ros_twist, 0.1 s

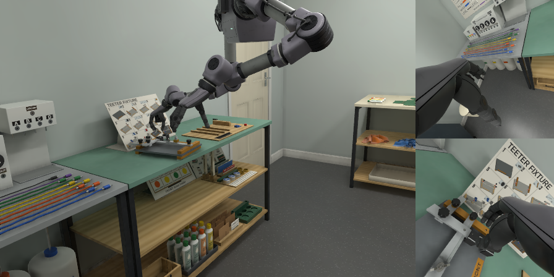R 425 -334 118, 0 0 -100, 84 -55 0, 37, tips 15 21 124, 23 73 125, 5 73 125, -11 40 66, -27 38 59. L 320 391 279, 0 0 -100, -100 0 0, 96, tips 15 12 123, 26 -105 124, 5 -106 125, -16 -106 122, -40 -102 103. Base. Camera 446 1540 541, -15 -95 -26, -98 17 -4

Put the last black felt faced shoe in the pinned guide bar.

right_twist: {linear: {x: -0.017, y: -0.084, z: 0.008}, angular: {x: 0.07, y: -0.25, z: 1.31}}
right_gripper: {position: 0.038}
right_thumb: {thumb_x: 0.000, thumb_y: 0.000, thumb_z: 0.000}
right_index: {index_x: 0.000, index_y: 0.000, index_z: 0.000}
right_middle: {middle_x: 0.000, middle_y: 0.000, middle_z: 0.000}
right_ring: {ring_x: 0.000, ring_y: 0.000, ring_z: 0.000}
right_little: {little_x: 0.000, little_y: 0.000, little_z: 0.000}
left_twist: {linear: {x: 0.000, y: 0.000, z: 0.000}, angular: {x: 0.00, y: 0.00, z: 0.00}}
left_gripper: {position: 0.096}
left_thumb: {thumb_x: 0.000, thumb_y: 0.000, thumb_z: 0.000}
left_index: {index_x: 0.000, index_y: 0.000, index_z: 0.000}
left_middle: {middle_x: 0.000, middle_y: 0.000, middle_z: 0.000}
left_ring: {ring_x: 0.000, ring_y: 0.000, ring_z: 0.000}
left_little: {little_x: 0.000, little_y: 0.000, little_z: 0.000}
cmd_vel: {linear: {x: 0.000, y: 0.000}, angular: {z: 0.00}}
